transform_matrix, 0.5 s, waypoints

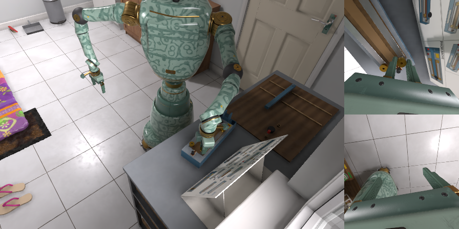R 103 -523 682, 0 0 -100, -56 -83 0, 110. L 627 247 897, 0 -1 -100, 96 27 0, 25. Base. Camera 1271 193 1798, -67 -10 -73, -19 98 3
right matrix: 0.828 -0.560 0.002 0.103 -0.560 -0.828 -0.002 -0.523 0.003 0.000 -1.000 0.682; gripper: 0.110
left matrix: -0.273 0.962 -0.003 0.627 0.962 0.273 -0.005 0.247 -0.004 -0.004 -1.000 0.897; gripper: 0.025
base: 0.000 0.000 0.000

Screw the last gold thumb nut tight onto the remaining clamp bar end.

right matrix: 0.828 -0.560 0.003 0.103 -0.560 -0.828 -0.001 -0.523 0.003 0.000 -1.000 0.682
left matrix: -0.275 0.961 0.002 0.625 0.961 0.275 -0.009 0.249 -0.009 -0.001 -1.000 0.889; gripper: 0.000
